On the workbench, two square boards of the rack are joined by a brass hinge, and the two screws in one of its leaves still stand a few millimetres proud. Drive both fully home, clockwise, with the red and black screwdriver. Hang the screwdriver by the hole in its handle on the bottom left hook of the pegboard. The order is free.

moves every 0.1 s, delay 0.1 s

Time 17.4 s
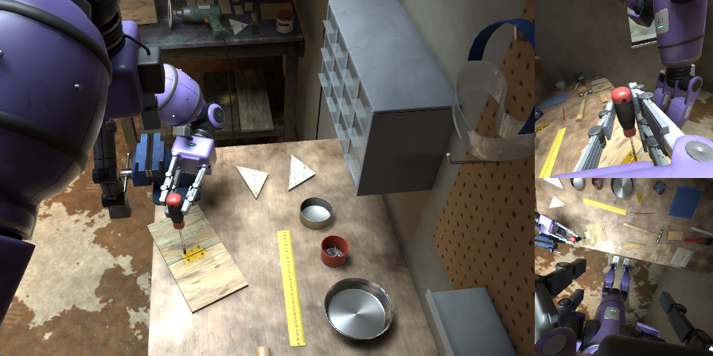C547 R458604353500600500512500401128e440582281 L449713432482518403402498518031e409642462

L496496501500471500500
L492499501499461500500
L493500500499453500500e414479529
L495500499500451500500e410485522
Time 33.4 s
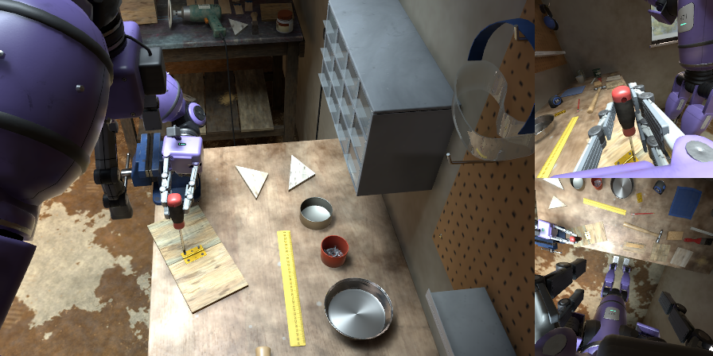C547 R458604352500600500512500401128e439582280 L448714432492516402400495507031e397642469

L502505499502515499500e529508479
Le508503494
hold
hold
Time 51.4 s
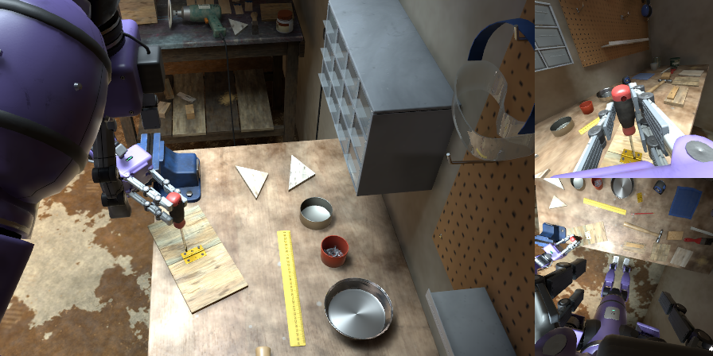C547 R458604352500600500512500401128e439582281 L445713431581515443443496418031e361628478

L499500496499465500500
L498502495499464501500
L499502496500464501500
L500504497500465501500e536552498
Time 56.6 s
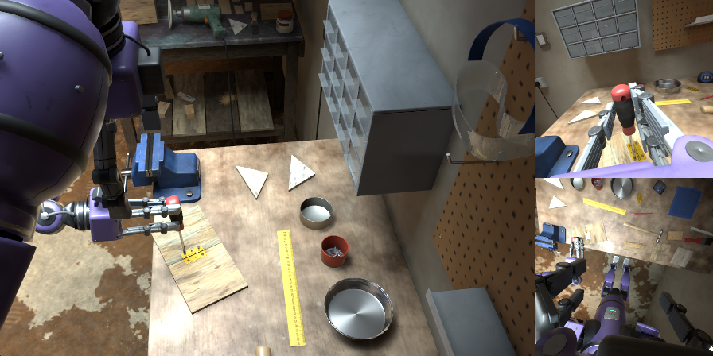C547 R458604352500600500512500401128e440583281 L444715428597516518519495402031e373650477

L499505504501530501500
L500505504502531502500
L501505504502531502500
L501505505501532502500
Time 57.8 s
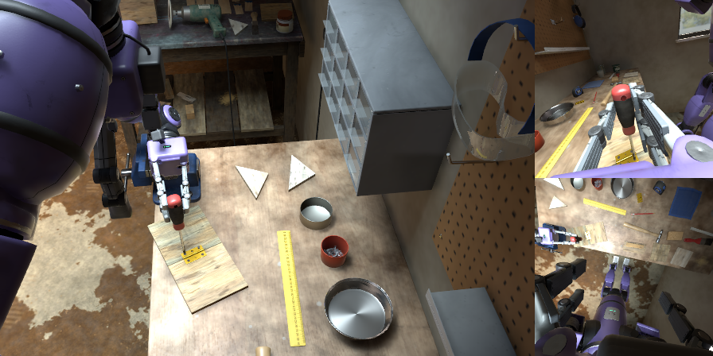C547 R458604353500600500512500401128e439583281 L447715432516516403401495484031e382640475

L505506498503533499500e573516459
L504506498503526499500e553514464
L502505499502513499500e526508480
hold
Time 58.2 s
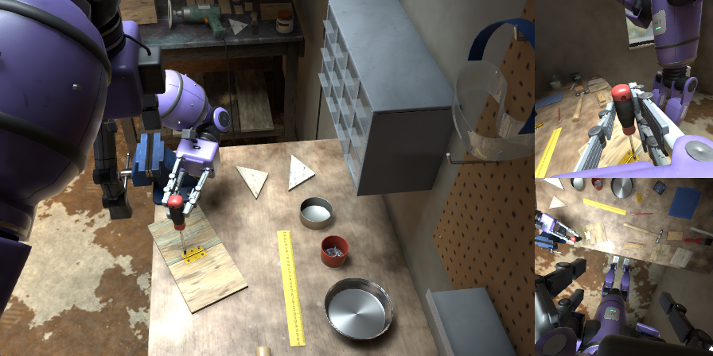C547 R459604352500600500512500401128e439582280 L450715432474517405403495526031e411646460

hold
hold
L500501501500497500500
L500496501499491501500
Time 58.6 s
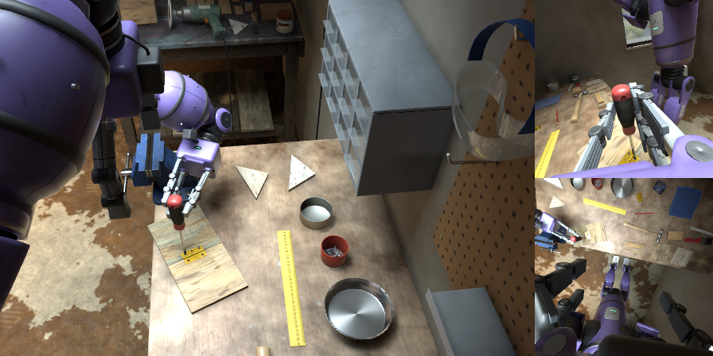C547 R458604352500600500512500401128e439582280 L449715432474517405403496526031e413647459

L498495501499481500500
L496496501500470499500
L493499501500459500500
L492500500500452501500e418471532
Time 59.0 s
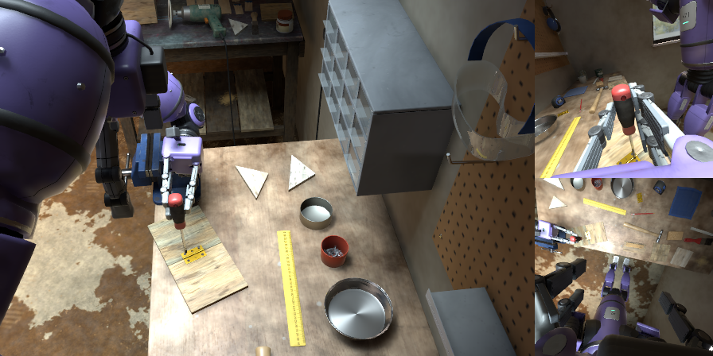C547 R458604353500600500512500401128e439582280 L448714432509516402401497490031e401639467

L493500499500450501500e412479525
L494499498500451500500e424485514
L495499497500457501500e447492506
L496500497500463501500e469497503
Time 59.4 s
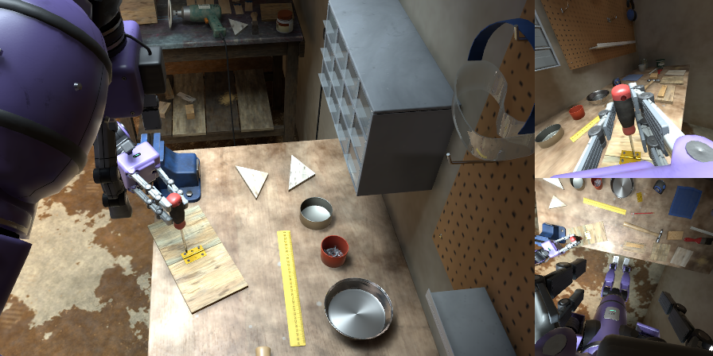C547 R458604353500600500512500401128e439582280 L446713431573515434433497426031e367629477

L496503496500465501500
L499499496499464500500
L498501495499464501500
L498503496500464501500
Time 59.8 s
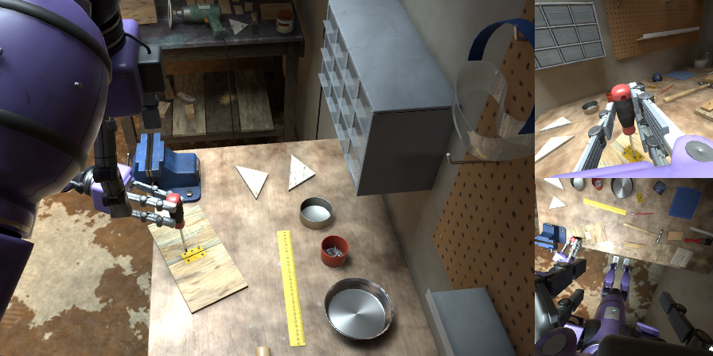C547 R458604353500600500512500401128e439582280 L445713429597515481482495402031e360631478

L500504497500465500500
L500505498500470500500
L500506499500483501500
L500505500
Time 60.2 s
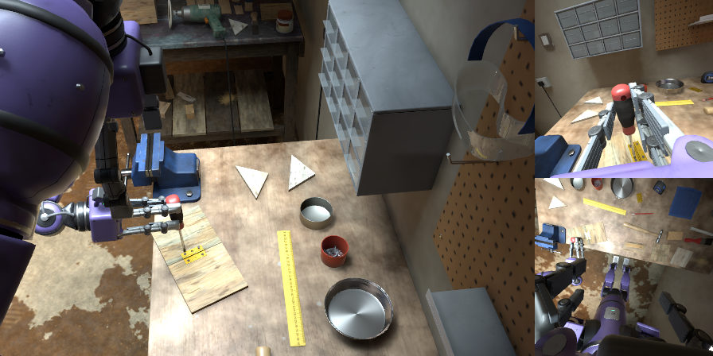C547 R459604353500600500512500401128e439582280 L445714428595517527528496404031e376650477

L499505500500500500500
L498505500499503501500
L499505501500511502500
L499505502500520502500
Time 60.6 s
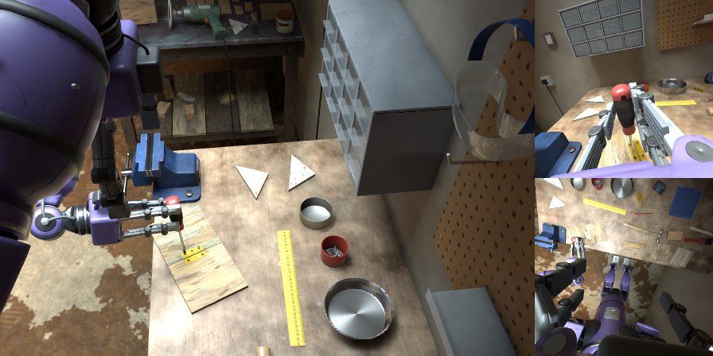C547 R458604352500600500512500401128e439582280 L444715428595516525526495404031e377652476

L499505504500526502500
L499505504501530502500
L499505504501531502500
L500505505501531502500
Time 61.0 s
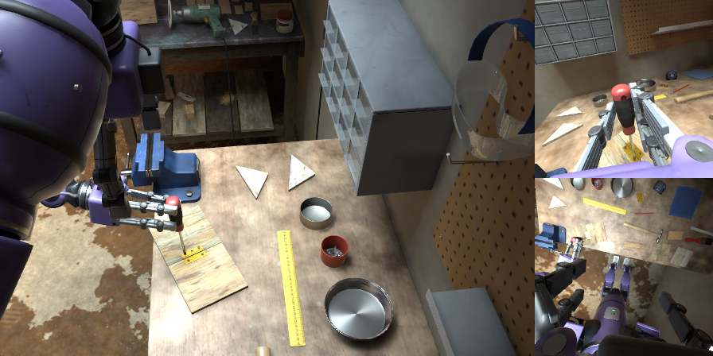C547 R458604352500600500512500401128e439582280 L444715429598516485486495401031e363636479

L502505505502532502500
L502505505502533501500
Re500500501 L503505505501535501500e518502499
L504505505502538501500e532507498
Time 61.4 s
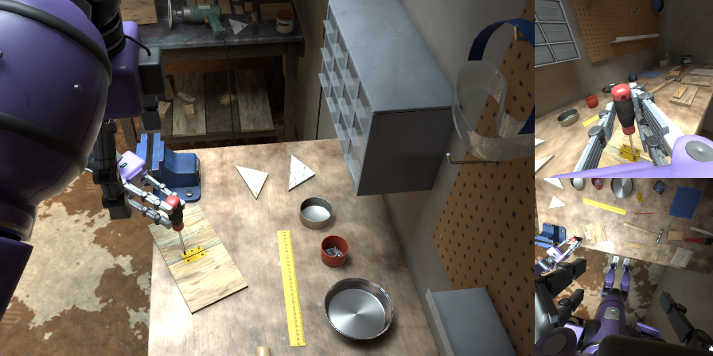C547 R458604352500600500512500401128e439582280 L445715431579516441441496420031e359630478

L506505503503542501500
L506505503502545501500
L507506502502545500500
L506507500502544500500e580526470
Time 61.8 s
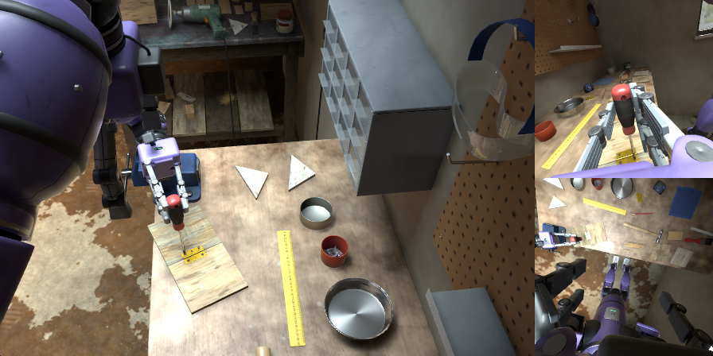C547 R458604352500600500512500401128e439582280 L447715432527516405404496472031e378637476

L505506499503539500500e582518460
L505506498503532500500e568516458
L503505499502520499500e539512472
Le514505489
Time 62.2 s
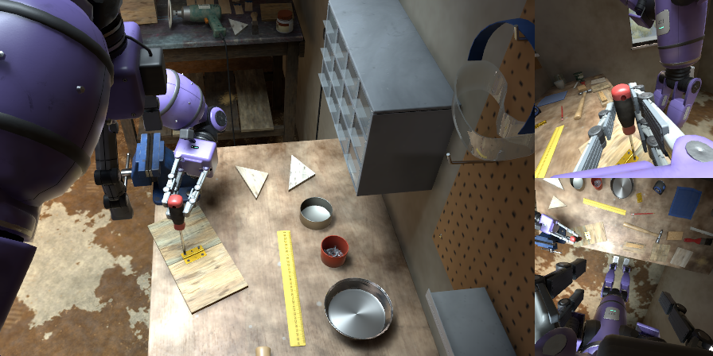C547 R459604352500600500512500401128e439582281 L449715432476517405403495524031e410646462

hold
hold
L500500500501496500500
L500496500500491500500
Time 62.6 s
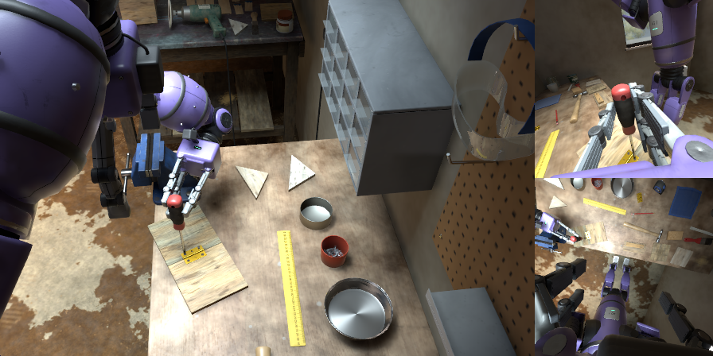C547 R458604352500600500512500401128e439582280 L449715432474517405403496526031e413647459

L498495501499481500500
L495497502500471500500
L492499501500460500500
L493500500500452500500e417472532
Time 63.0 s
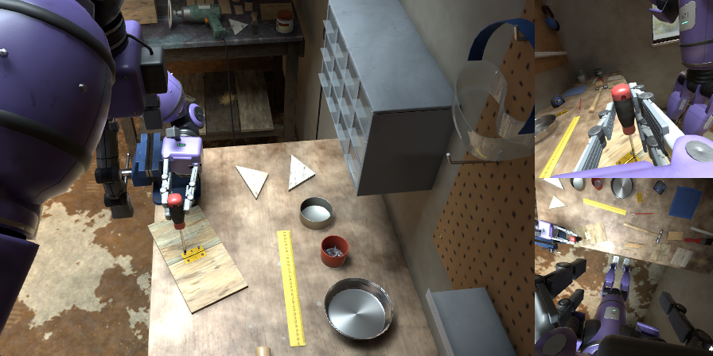C547 R458604353500600500512500401128e439582281 L448714432508516402400497491031e401639467

L494500499500449501500e410479525
L495499498500451501500e423485514
L495499497500457501500e446491506
L495500496500462501500
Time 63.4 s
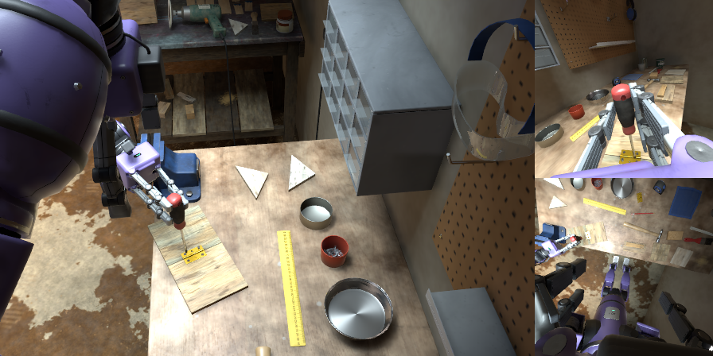C547 R458604353500600500512500401128e439582280 L446713431573515433433496426031e366629477

L497501496499465500500
L499499496499465500500
L498501496500464501500
L499502496500464501500
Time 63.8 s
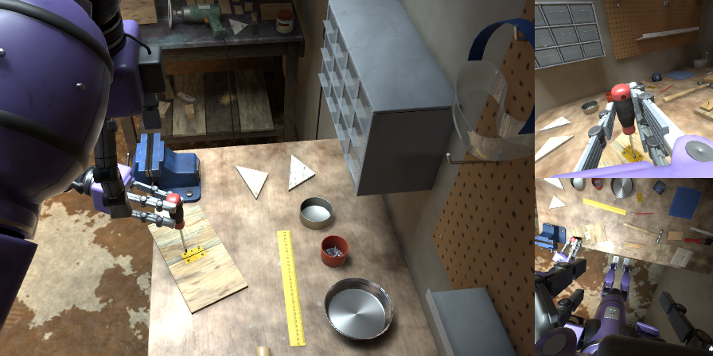C547 R458604353500600500512500401128e440582281 L445713429597515481482495402031e360631478

L500504497500465500500
L500506499500470500500
L500506499500483501500
L500504499
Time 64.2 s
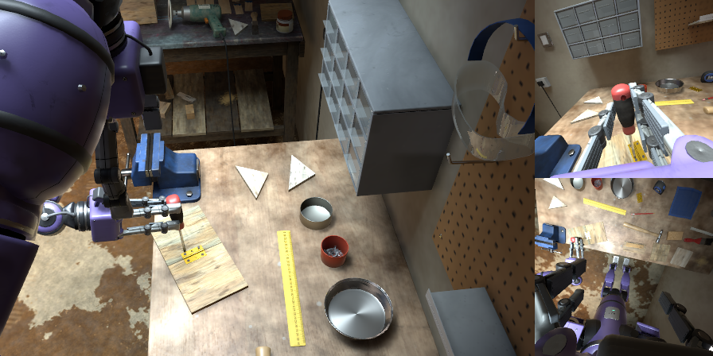C547 R459604353500600500512500401128e440583281 L445715428595517527528496404031e375650477

L499505500499499500500
L498505500499503501500
L499505501500511502500
L499505502500520502500
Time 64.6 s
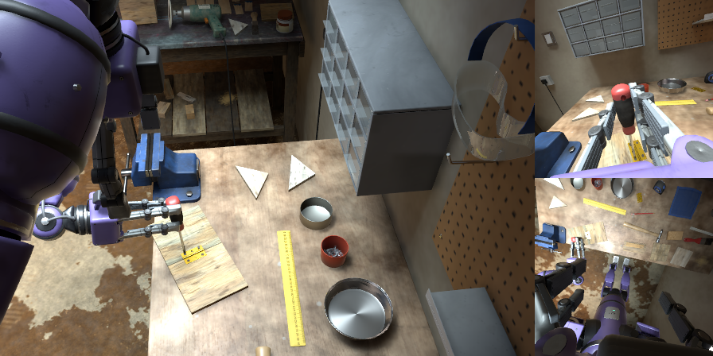C547 R458604352500600500512500401128e439582281 L444715428595517525526495404031e377652476

L499505504500526501500
L499505504501530501500
L500505504501531502500
L501505504501531502500
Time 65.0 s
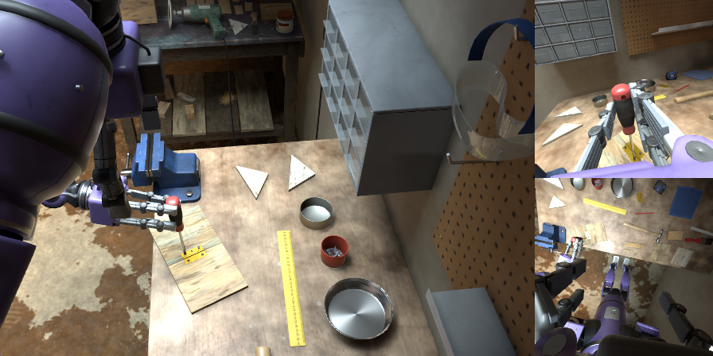C547 R458604352500600500512500401128e440583281 L444715429598516485486495401031e364637479

L501505505502532502500
L502505505502533501500
Re500501500 L503505505501535501500e518502499
L504505505502538501500e532508498
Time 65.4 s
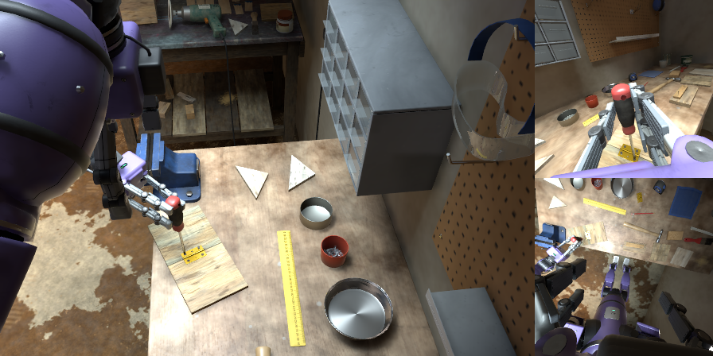C547 R458604352500600500512500401128e440583281 L445715431579516441441495420031e359630478

L506505504503542501500
L506505503502545501500
L507505501502545501500
L506506500503544500500e580525470
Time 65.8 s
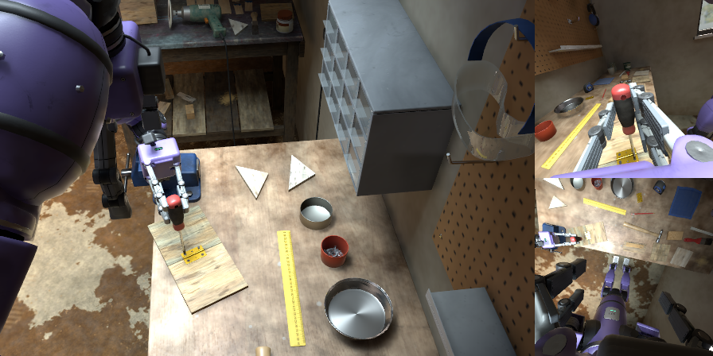C547 R458604352500600500512500401128e440583281 L447715432527516405404496472031e378637476

L505506499503539500500e582518460
L505506499502532499500e569517458
Re499499499 L503505499502519499500e540512472
L501505500502507499500e514504489
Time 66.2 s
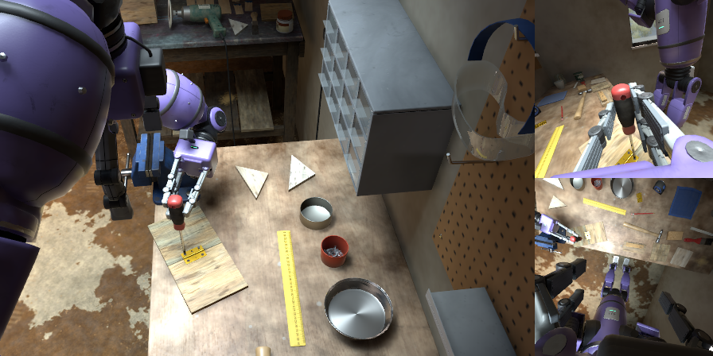C547 R459605352500600500512500401128e440583281 L449715432476517404403495524031e410646462

hold
hold
L500501501500497500500
L500496501500491500500
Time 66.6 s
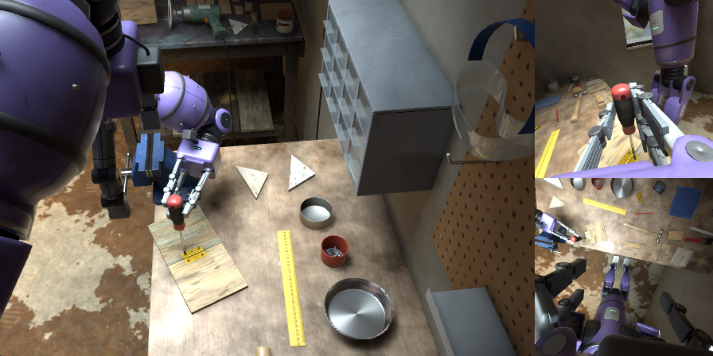C547 R458604352500600500512500401128e439582280 L449715432474517405403496525031e413647459

L498495501500481500500
L495496501500470500500
L492499501500460500500
L493500500500452500500e415474533
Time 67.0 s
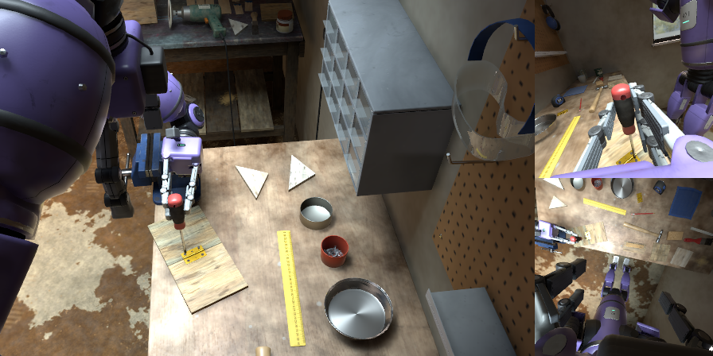C547 R458604353500600500512500401128e439582281 L448714432509516402401497490031e401638467

L494500499500450500500e412480525
L495499499500451500500e424486514
L495499497500456501500e446491506
L495500496499462501500
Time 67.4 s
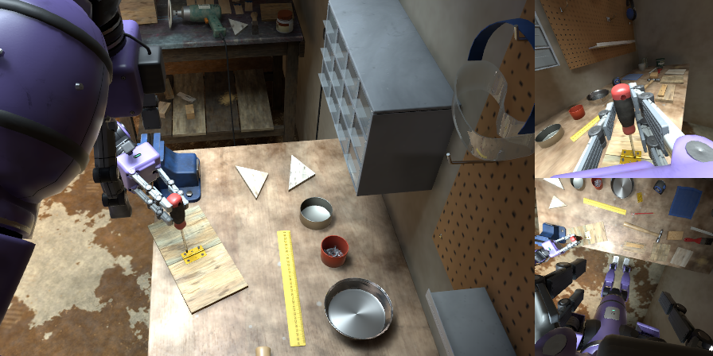C547 R458604353500600500512500401128e439582281 L446714431573515434433497426031e366629478

L497500496499465500500
L499500496499465500500
L499501496500464501500
L499503497500464501500
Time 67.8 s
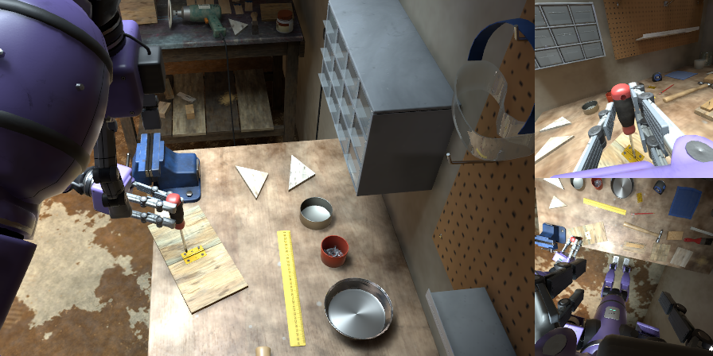C547 R458604353500600500512500401128e440582281 L445713429597515481482496402031e360631478

L500504498500465501500e538552496
L500505498500470501500e538553492
L499505499500483500500
L499505500500495500500
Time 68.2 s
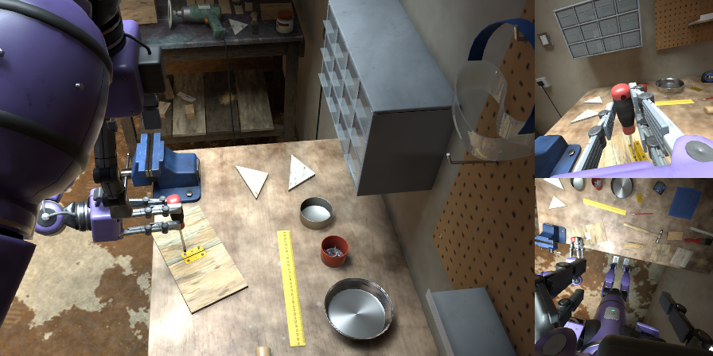C547 R458604353500600500512500401128e439582281 L445715428595517527528496404031e375650477

L499505500
L498505500499503501500
L498505500499511502500
L499505501499520502500
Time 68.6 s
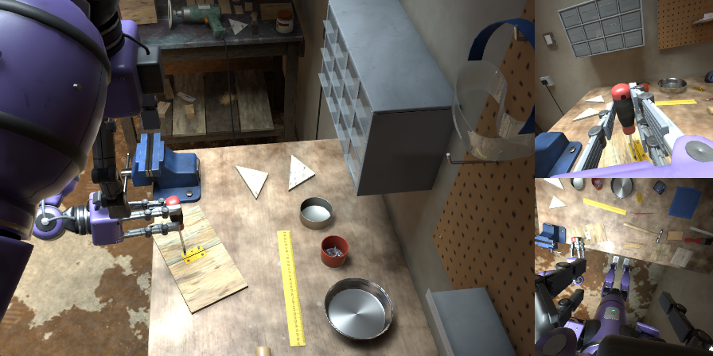C547 R458604352500600500512500401128e439582280 L444715428595516525526496404031e376653477

L499505503500526502500
L499505505501530502500
L500505505501531502500
L501505505501531502500
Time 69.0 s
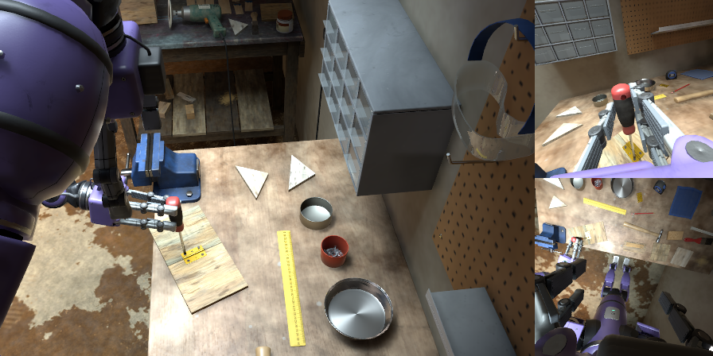C547 R458604352500600500512500401128e440583281 L444716429598516485486495401031e363637479

L501505505502532501500
L502505505502533501500
Re500501500 L503505505502535501500e519501499
L504505504502537501500
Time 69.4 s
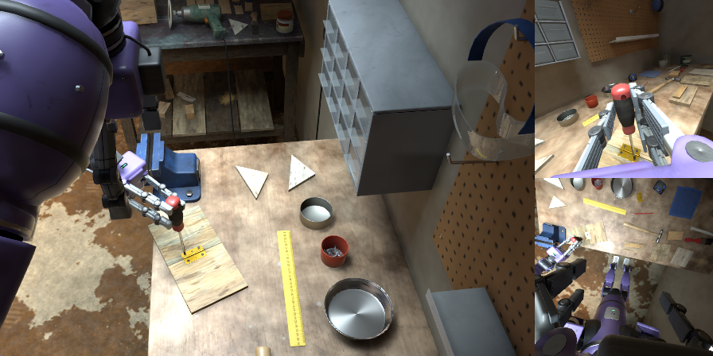C547 R458604352500600500512500401128e440583280 L445716431579516441440496420031e359630478

L506505504502541501500
L506505503502545501500
L507506501503546500500e569528483
L507507500503544500500e582524470
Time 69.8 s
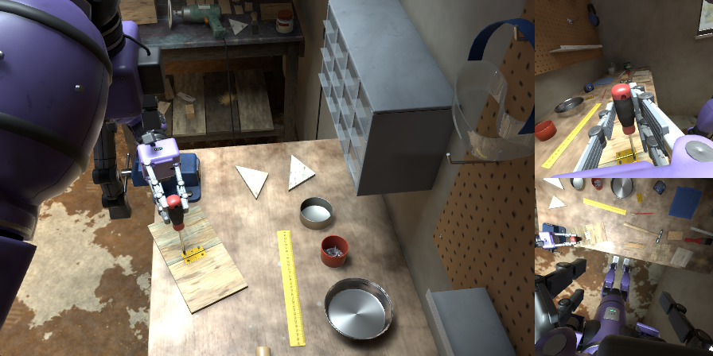C547 R458604352500600500512500401128e440583281 L447716432528516405404496471031e377637476

L506506499503539500500e582519460
L505506499502532499500e567518457
L503505499502519499500e539512471
L501505499502507499500e514505489
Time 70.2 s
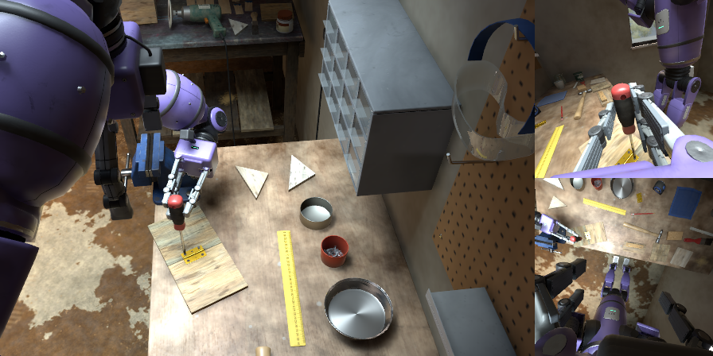C547 R459604352500600500512500401128e440583281 L449716432476517405403495524031e410647462

Le502501499
hold
L500505500501500499500
L500501500500497499500
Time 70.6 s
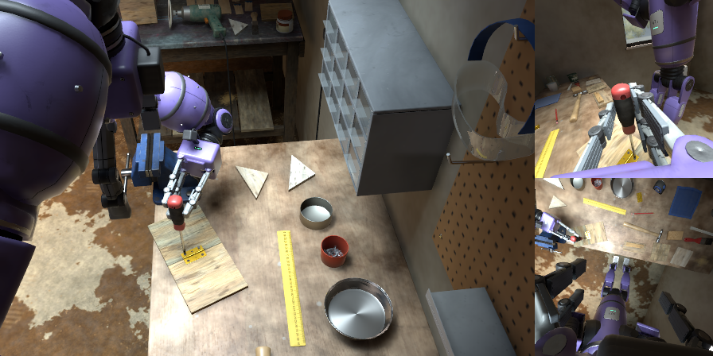C547 R458604352500600500512500401128e440583281 L449716432473517405404496526031e413647459

L499497501500492499500
L497495501500482500500
L496496501500471500500
L493499501500460500500
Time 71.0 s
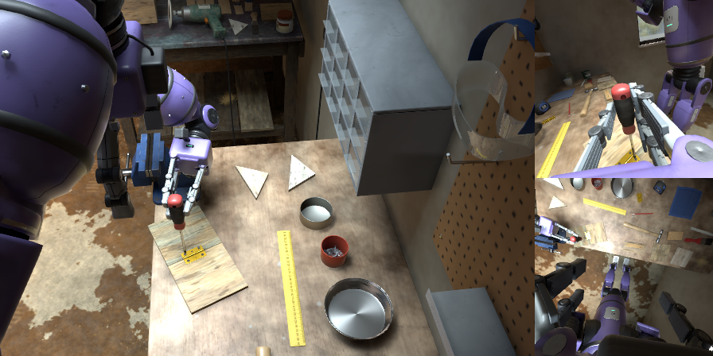C547 R459604353500600500512500401128e440583281 L449714432493517402400496507031e407642464

L493500500500453500500e417473533
L494499499500450500500e413478525
L495498498500451500500e425484514
L496499497500456501500e445492506
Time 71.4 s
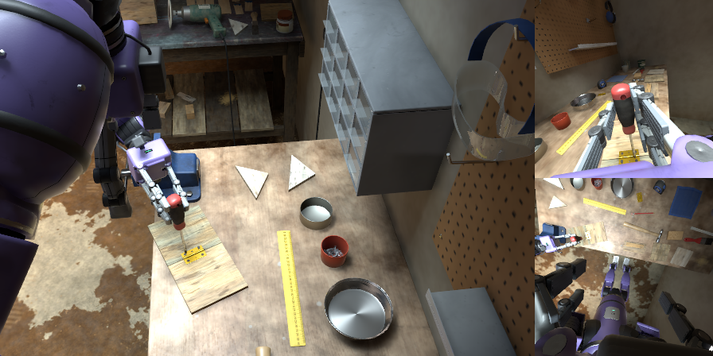C547 R458604353500600500512500401128e440583281 L447714431559516421420497440031e375631476

L495501497499462501500
L497500497499464500500
L497502496499464501500
L499501495500464501500
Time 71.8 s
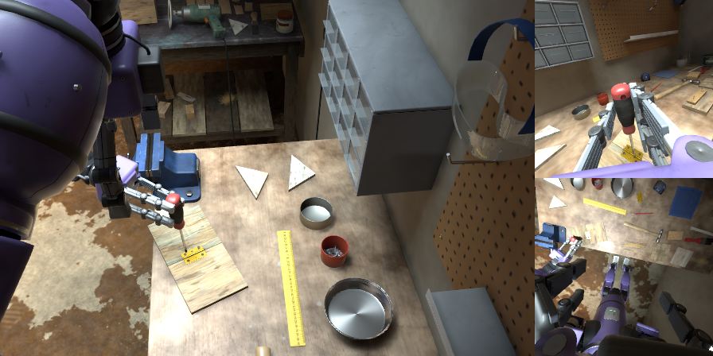C547 R458604353500600500512500401128e439582281 L445714430593516467467496406031e359629478

L499502496500464501500
L500504497500465501500
L500505499500469501500
L499506499500482500500
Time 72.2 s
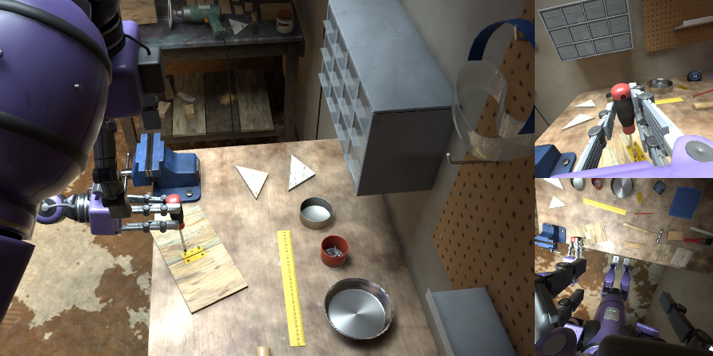C547 R458604352500600500512500401128e439582281 L445714428597517518519496402031e371643478

L499505500500494500500
L499505501500499501500
L499505500500502502500
L498506500500510502500
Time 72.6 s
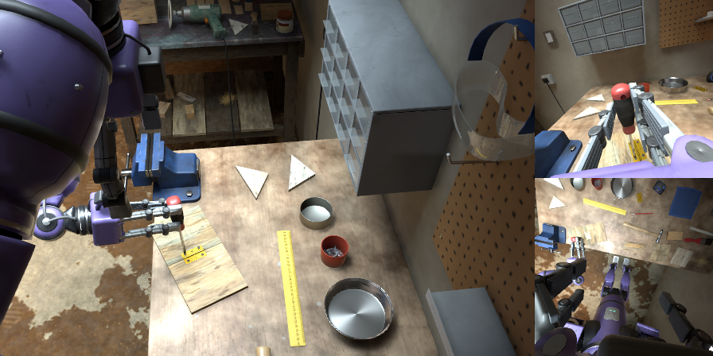C547 R458604352500600500512500401128e439582281 L445716428594518528529496404031e377652476

L498506502500519502500
L498505504500526502500
L499505504501529502500
L500505504501530502500
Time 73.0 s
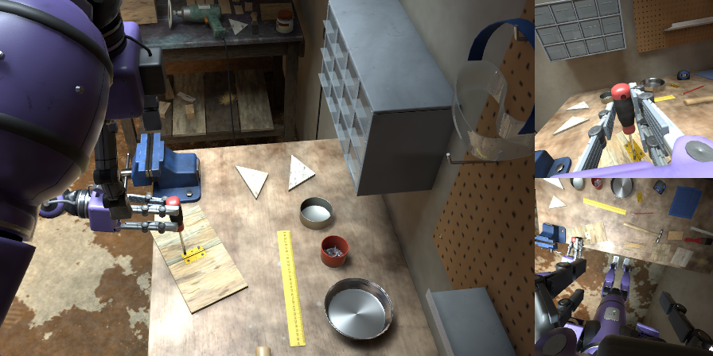C547 R458604352500600500512500401128e439583281 L444716429599517498499495400031e367641478

L500505504501531502500
L501505504502532502500
L502505505502533501500
L503505505502534501500e516501499
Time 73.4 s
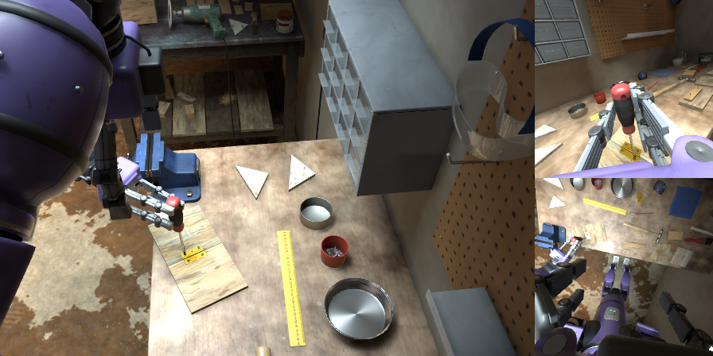C547 R458604352500600500512500401128e439583281 L445716430587517453453496412031e359630478

L504505504502536501500e527508499
Re499498499 L505505503502540501500e540514496
L506505503503543500500e555521492
L507505502503545500500e565527485
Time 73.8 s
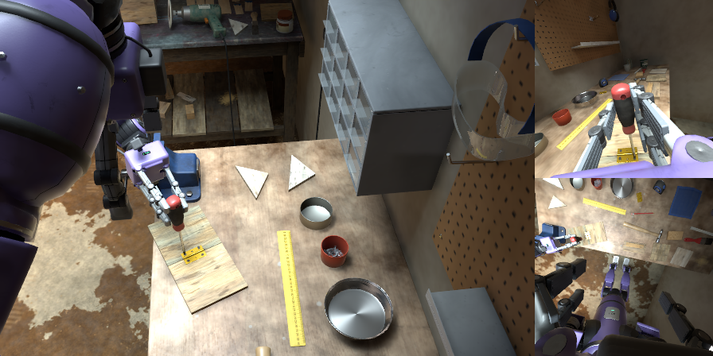C547 R458604352500600500512500401128e440583280 L446716432546517413412496452031e370634478

L506507500502544501500e579527473
L506506499502539500500e580519462
L505506498503532499500e568516460
L503506498503522499500e543512470
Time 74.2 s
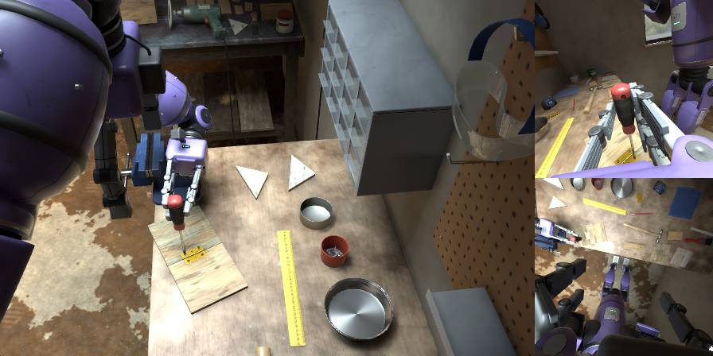C547 R459604352500600500512500401128e439582280 L449716432488517402401495512031e401644467

L501505499502511498500e521507484
L499506501501504498500
hold
hold
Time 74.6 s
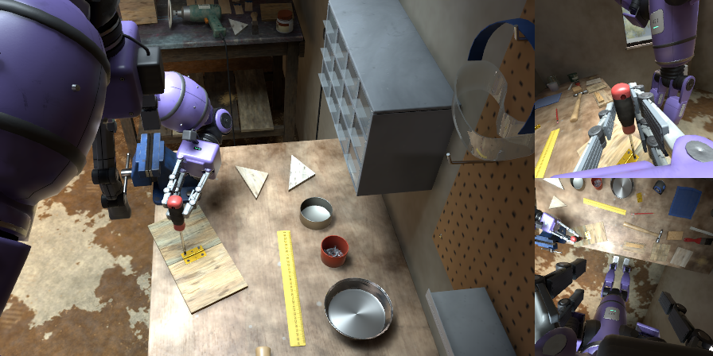C547 R458604352500600500512500401128e439582280 L449716432474517405404496526031e413647459

L501506500
hold
hold
L500501501501497500500
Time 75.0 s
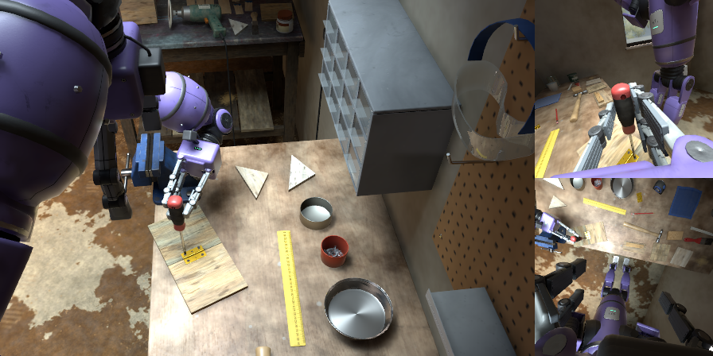C547 R458604352500600500512500401128e439582280 L449716432474517405404496526031e413647459

L499496501500491500500
L498495501500480500500
L496496501500470500500
L493499500500459500500
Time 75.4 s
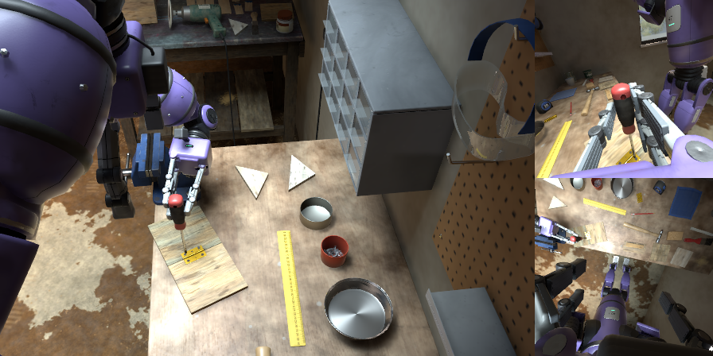C547 R459604353500600500512500401128e439582280 L449715432495517402400496505031e406642464

L492500499500452500500
L493500498499451500500e413481525
L495499498499453500500e424489515
L496499499500457501500e445492507
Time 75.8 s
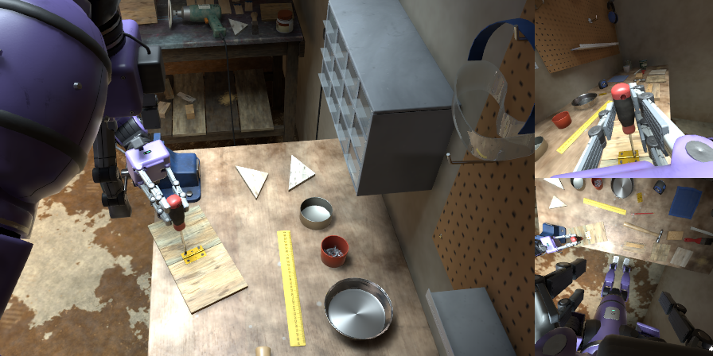C547 R458604353500600500512500401128e439582280 L446715431560516422421497439031e374631476

L498500498500462501500
L496507498500475502500
L501503500500489500500
L499507501500498501500
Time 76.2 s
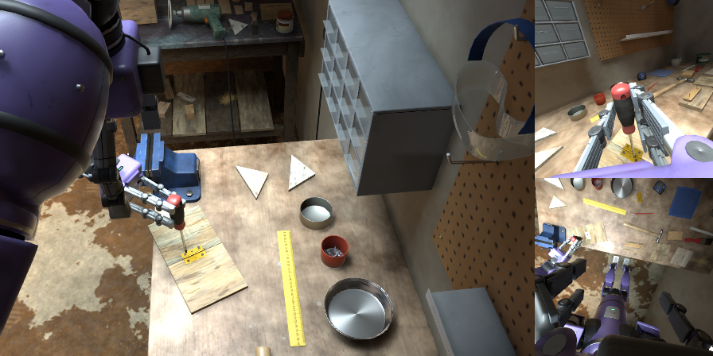C547 R458604352500600500512500401128e440583281 L446715430589517458458496409031e359629478

L498507501501501502500
L499505501501507502500
L499506502501515501500
L501505503501524501500
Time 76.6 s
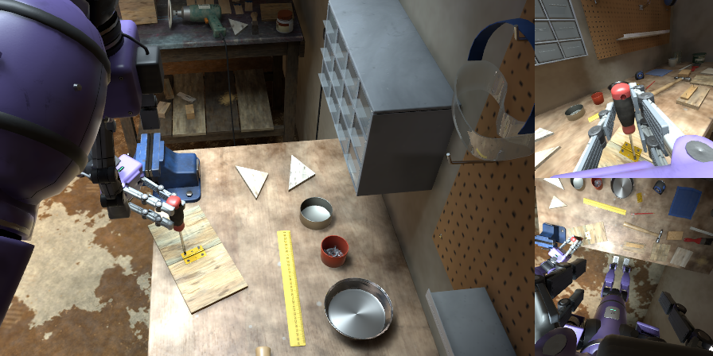C547 R458604352500600500512500401128e440582281 L445716430586517451451496413031e360630478

L503505504502532501500
L504505503502538501500e536512497
L505506503502543501500e554518492
L506506502503545500500e566523485
